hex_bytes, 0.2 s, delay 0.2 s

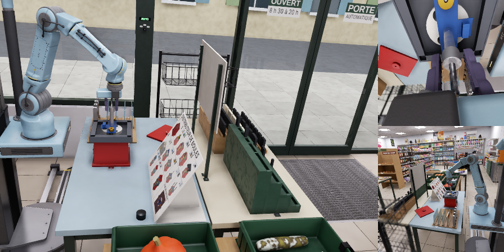R -279 570 1368, 1 100 0, -97 1 -25, 31. Base. Camera 1625, 4 42 91, 100 -9 0

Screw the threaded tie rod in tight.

7B88087FE8047F72FF924800800800
